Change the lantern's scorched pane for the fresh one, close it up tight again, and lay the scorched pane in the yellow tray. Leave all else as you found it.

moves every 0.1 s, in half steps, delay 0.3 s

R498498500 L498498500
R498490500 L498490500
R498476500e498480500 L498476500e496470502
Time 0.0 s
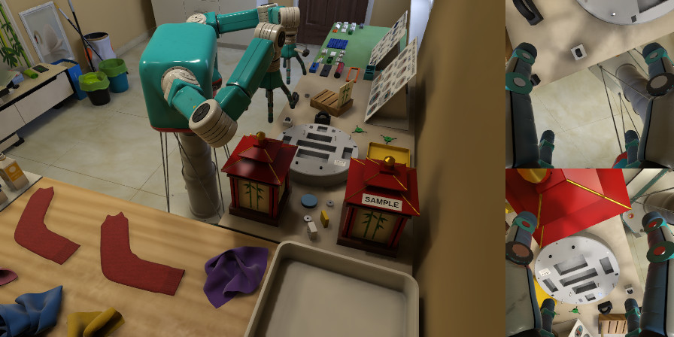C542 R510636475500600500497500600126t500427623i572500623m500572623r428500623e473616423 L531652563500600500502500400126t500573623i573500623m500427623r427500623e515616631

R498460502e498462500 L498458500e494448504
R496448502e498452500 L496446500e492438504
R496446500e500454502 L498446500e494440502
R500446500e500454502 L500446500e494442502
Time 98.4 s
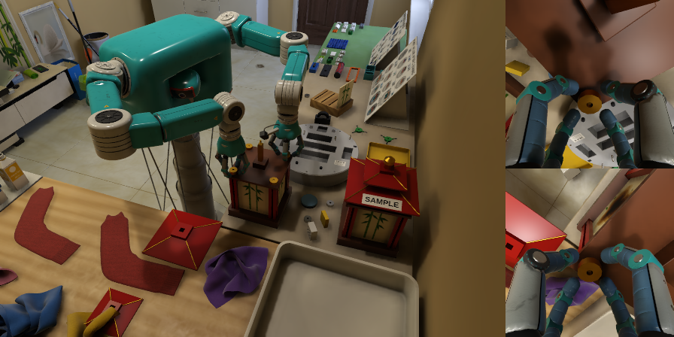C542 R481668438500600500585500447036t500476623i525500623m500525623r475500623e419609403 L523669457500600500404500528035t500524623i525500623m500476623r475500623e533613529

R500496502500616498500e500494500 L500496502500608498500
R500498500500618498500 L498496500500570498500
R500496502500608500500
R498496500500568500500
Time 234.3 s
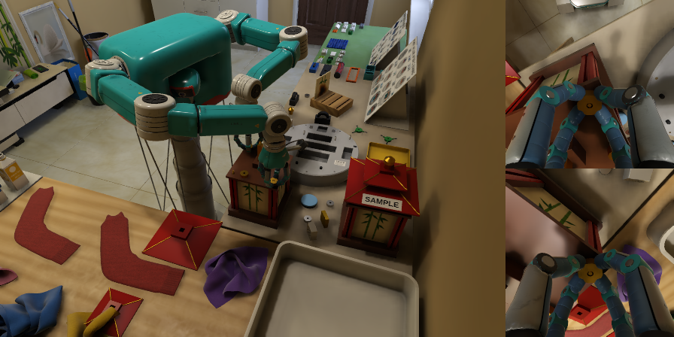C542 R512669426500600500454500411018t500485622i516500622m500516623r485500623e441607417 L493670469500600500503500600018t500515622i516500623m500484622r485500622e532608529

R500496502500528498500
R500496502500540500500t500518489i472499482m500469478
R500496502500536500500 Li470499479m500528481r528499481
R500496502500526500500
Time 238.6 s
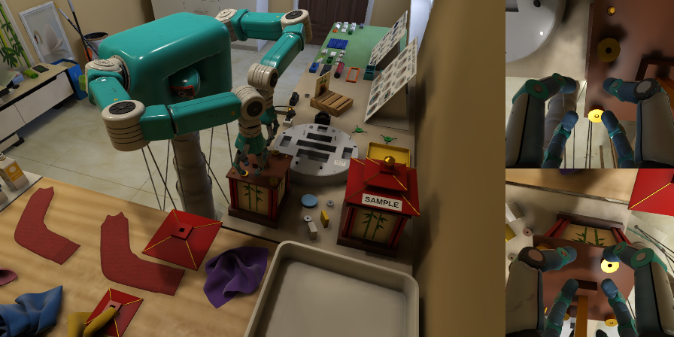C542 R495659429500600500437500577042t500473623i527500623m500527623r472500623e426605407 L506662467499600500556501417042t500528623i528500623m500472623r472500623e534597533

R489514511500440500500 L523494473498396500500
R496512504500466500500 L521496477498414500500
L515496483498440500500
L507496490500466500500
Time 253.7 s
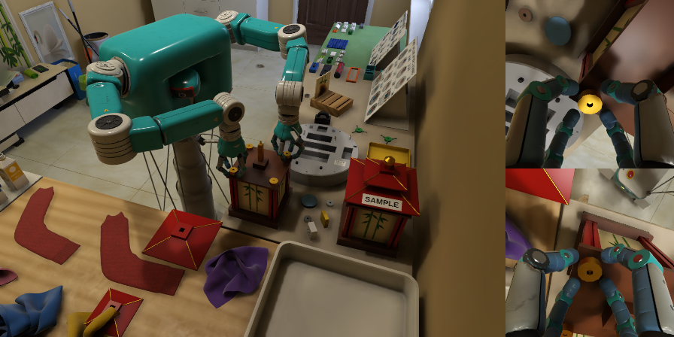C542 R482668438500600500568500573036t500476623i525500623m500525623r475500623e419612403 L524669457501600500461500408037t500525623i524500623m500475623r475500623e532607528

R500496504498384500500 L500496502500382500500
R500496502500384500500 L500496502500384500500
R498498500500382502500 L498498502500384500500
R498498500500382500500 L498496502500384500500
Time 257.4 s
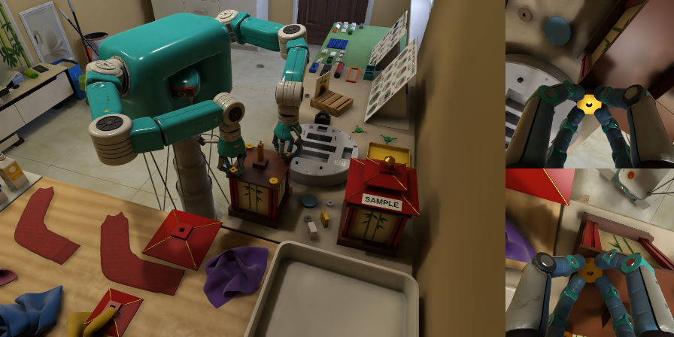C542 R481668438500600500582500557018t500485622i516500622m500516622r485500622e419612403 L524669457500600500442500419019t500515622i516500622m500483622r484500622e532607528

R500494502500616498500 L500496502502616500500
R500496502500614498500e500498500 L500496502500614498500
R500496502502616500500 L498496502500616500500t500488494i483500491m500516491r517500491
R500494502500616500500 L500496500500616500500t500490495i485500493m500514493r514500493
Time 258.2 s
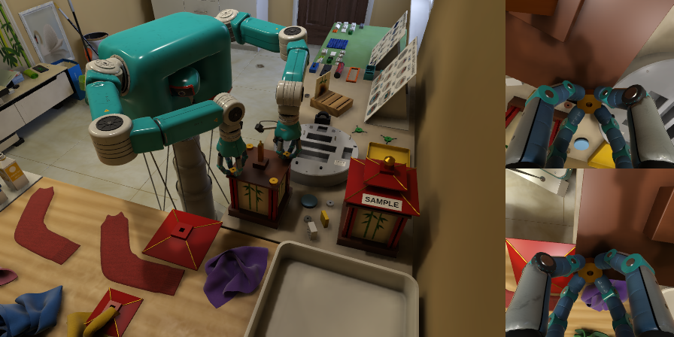C542 R481668438499600500543500410018t500485621i516500622m500516622r485500622e419612403 L524669457500600500429500570019t500515622i516500622m500483622r484500622e532608529

R500494500500608500500e500498500 L500496500500524500500t500490495i486501493m500513494r514501493
R500496500500568500500 L498496502500504500500i485501492m500514493
Lt500488493i483501490m500516491r517501491
R500496500500504498500 Lt500489495i485501492m500514493r515501493
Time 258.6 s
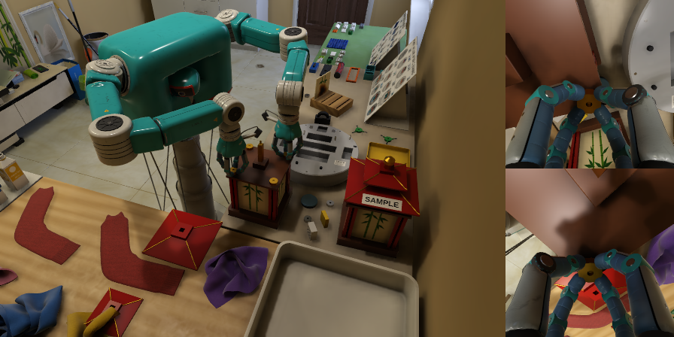C542 R481668438500600500459500409018t500485621i516500622m500516622r485500622e419613403 L524669457500600499493501600019t500515622i516500622m500483622r484500622e532609529

R500494500 Lt500490495i486501493m500513493r514501493
Li486501493r514501493
Rt500508496i485499492m500483491r516499492 Lt500493496i489501495m500510495r511501495
R500494500500496500500t500503499i495500498m500494498r506500498 Lt500497499i496500499m500504499r504500499
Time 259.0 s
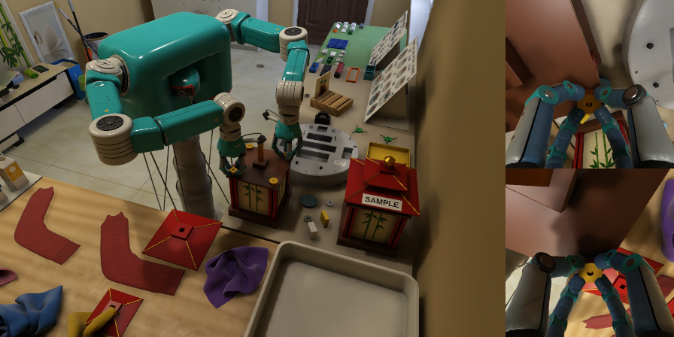C542 R481669438500600500433500425018t500485621i516500622m500516622r485500622e419612403 L524669457500600499495501600019t500515622i516500622m500483622r484500622e532609529

R500494500500486500500t500499500i501500500m500501500r499500500 Lt500501500i501500500m500499500r499500500
R500496502498446500500t500498500i502500500m500502500r498500500 L500496500500496500500t500502500i502500500m500498500r498500500
R500496500498404500500t500497499i503500499m500503499r497500499 L498496500500486500500t500503500i503500500m500497500r497500500
R498498502500386502500t500496500i504500500m500503500r497500500 L498498500500448500500t500504500i504500500m500496500r496500500
R498498502500384502500t500494501i506500501m500505500r495500500 L498498502500408500500t500506500i505500500m500495500r494500500
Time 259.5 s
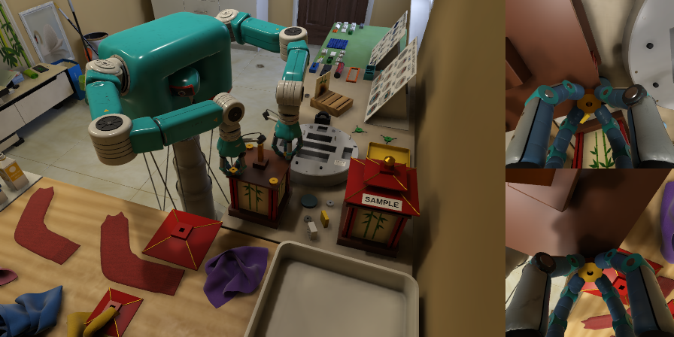C542 R482668438500600500436500423021t500484622i517500623m500517623r483500623e419612403 L524669457500600499495501600021t500516623i517500623m500482623r483500623e532609529

R498498502500384500500i505500501r495500500e500494500 L498498502500388500500
R498498500500382500500 L498496502498382500500i503500500m500497500r496500500
R498496500500382500500r498500500 L498496500498382500500
R498496500500384500500i501500500 L500496500498384500500t500501500
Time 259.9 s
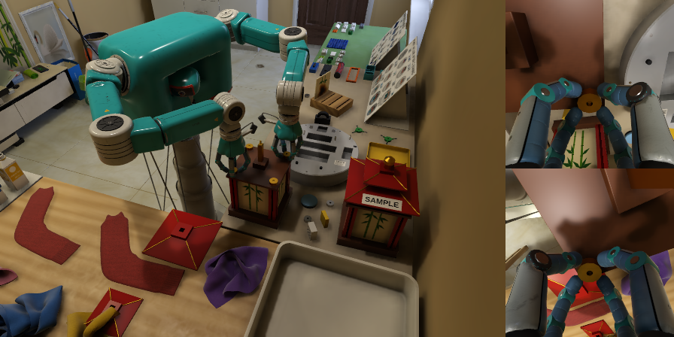C542 R482668438500600500509500400029t500479622i521500622m500521623r479500623e419613403 L524669457500600500459500591029t500521623i521500623m500478623r479500623e532609529

R498498500498384500500t500499500 L498496500500384500500i501500500
R498498502498384500500 L498496502500384500500
R498498502500384502500 L498498502498384500500
R498496502500386502500 L500498502498386500500
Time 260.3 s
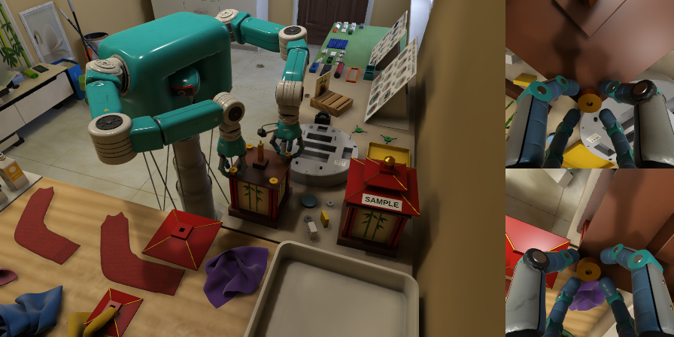C542 R482668438500600500582500443035t500476623i524500623m500524623r476500623e419612403 L524669457500600500403501526035t500524623i524500623m500476623r476500623e532608529

R498496502500386500500 L500498500498384502500
R498498500500382500500e500494500 L498496500498382502500
R498498500498384500500 L498496502500384500500
R500496500498384500500 L500496502500384500500
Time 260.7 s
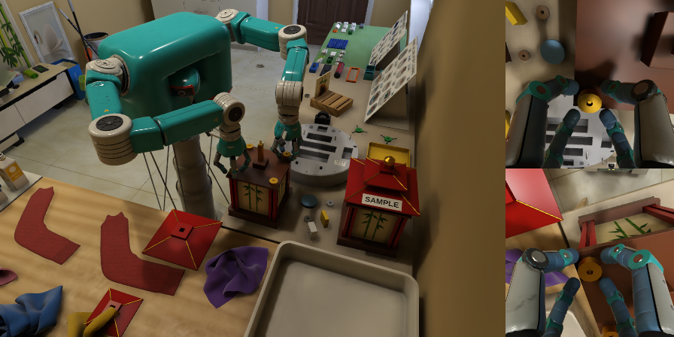C542 R482668438500600500597500526036t500475623i524500623m500524623r476500623e419612403 L524669457501600500417500444036t500525623i525500623m500476623r475500623e532607528

R500496502500384500500 L500498502500384500500
R500498502500384500500 L500498502498384500500
R498498502500384500500 L498496500498386500500
R498496502498382500500 L498496500500384500500
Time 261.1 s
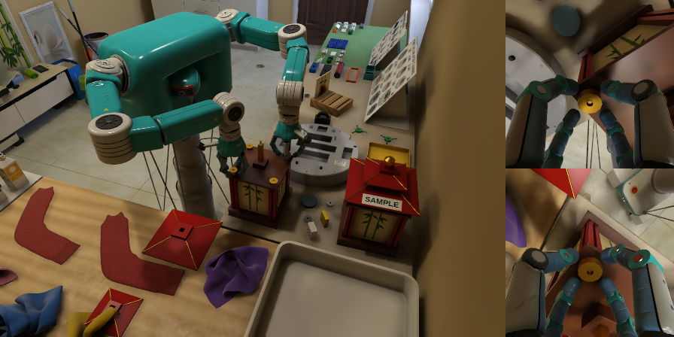C542 R482668438500600500542500591036t500475623i524500623m500524623r476500623e419612403 L524669457500600500491500400036t500525623i525500623m500476623r475500623e532606528

R498496500498384500500 L498496502500382500500e494488496
R500498500500384500500e500494500 L498498502498384500500
R500498502500384500500 L500496502498384500500
R500496502498384500500 L500496502498384502500
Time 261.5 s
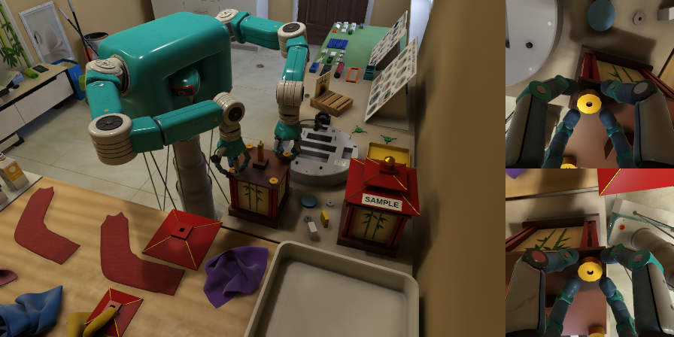C542 R482668438500600500457500590036t500475623i524500623m500524623r476500623e419612403 L524669457500600500570500429036t500525623i525500623m500476623r475500623e531605528

R498498502498384500500 L498498502500384502500
R498496502500392500500 L498496502500384500500
R498498502500432500500 L498496502500384500500
R498498500500476500500 L498496502498392500500
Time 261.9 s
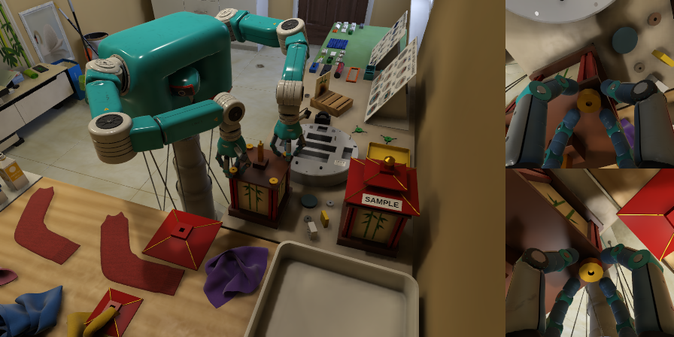C542 R482668438500600500403500526036t500475623i524500623m500524623r476500623e419611403 L524669457500600499600500508036t500525623i525500623m500476623r475500623e531602528

R498496500500496500500 L500498500500430500500
R498496502 L500498500
L498498502500496500500
hold
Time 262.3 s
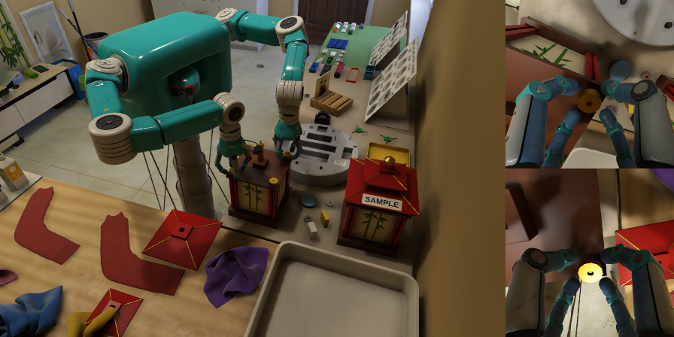C542 R482668438500600500403500474036t500475623i524500623m500524623r476500623e419612403 L524669457500600500560500580036t500525623i525500623m500476623r475500623e530600528

hold
Rt500503500i496500500m500496500r504500500 L498496500500504500500t500497500i496500500m500504500r504500500
Rt500510500i490500500m500495500r510500500 L498496500500506500500t500492500i492500500m500508500r508500500
R498498500500502500500i495500500r504500500 L498498502500508500500t500496499i494500498m500506498r506500498
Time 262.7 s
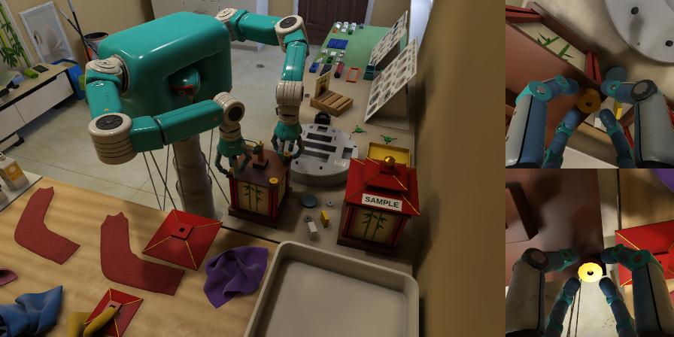C542 R482668438500600500403500474036t500475623i524500623m500524623r476500623e419612403 L524669457500600500551500586036t500525623i525500623m500476623r475500623e530600528

R498498500500506500500t500504500i495500500m500495500r505500500 L500498502500516500500t500498500i498500500m500502500r502500500
R498498500500508500500t500501500i496500500m500495500r504500500 L500496502500554500500t500496500i496500500m500504500r504500500
R498498502500516500500i499500500m500499500r501500500 L500496500500594500500t500497501i497500501m500503501r503500501
R500496502500554500500t500507497i491500496m500492496r509500496 L498498500500612500500t500496500m500504500
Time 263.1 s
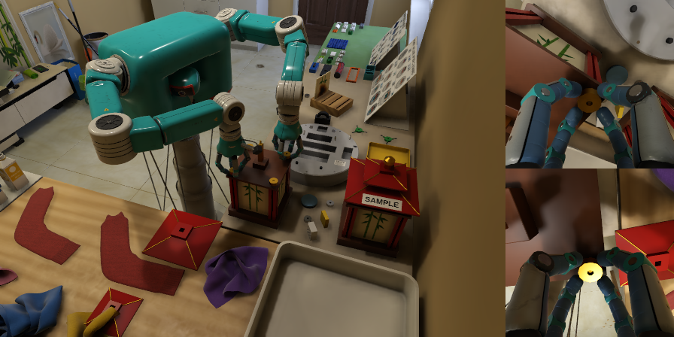C542 R482668438500600500403500475025t500483623i519500623m500521623r481500623e419612403 L524669457500600500554500584025t500519623i519500623m500481623r481500623e530600528

R500498502500594500500t500513494i483500491m500484491r517500491 L498498502500614498500t500497498i494500497m500506497r506500497
R500498500500612500500t500511494i484500491m500485492r515500492e502496500 L498498502500616498500t500491495i485500492m500515492r514500492
R498496500500614500500t500510495 L498498502502616500500t500488493i481500489m500519489r518500489
R498496502500616500500 L500498502502616500500t500491495i485500492m500514492r514500492
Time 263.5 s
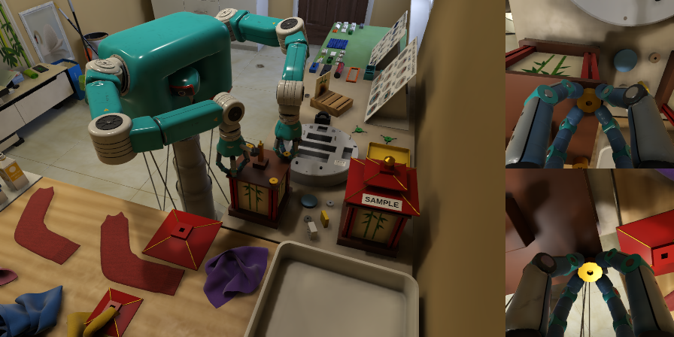C542 R482668438500600500400500495021t500483623i517500623m500518623r483500623e419612403 L524669457500600500592500540022t500517623i518500624m500482624r483500623e531602528

R498496502500616498500 L500496500500616498500t500490495i484500492m500516492r516500492
R498496502500616498500 L500496502500616498500t500492496i486500493m500514493r513500493
R498496502500616500500e500496500 L500496502500616500500
R500496502500616500500 L500496502500616500500i485500492m500515492r514500492
